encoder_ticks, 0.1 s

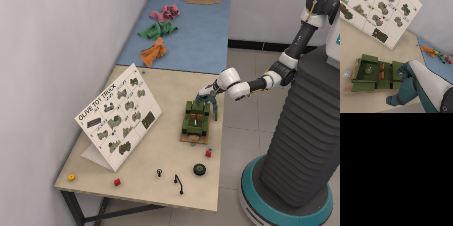R joints 16 2 88 -28 -93 68, 463 -328 901, -3 9 -100, 29 -95 -9, 51, tips 15 2 125, 15 92 126, 6 44 75, -10 41 66, -22 39 59. Torso joints 448. Base. Camera 1208 413 1877, -42 -58 -70, -81 59 -1
2230,2071,3051,1726,985,2824,51,15,2,125,15,92,126,6,44,75,-10,41,66,-22,39,59,448,0,0,2048

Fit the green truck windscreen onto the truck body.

2189,2086,3108,1765,1028,2724,51,15,2,125,15,92,125,6,44,75,-10,41,66,-22,40,59,448,0,0,2048
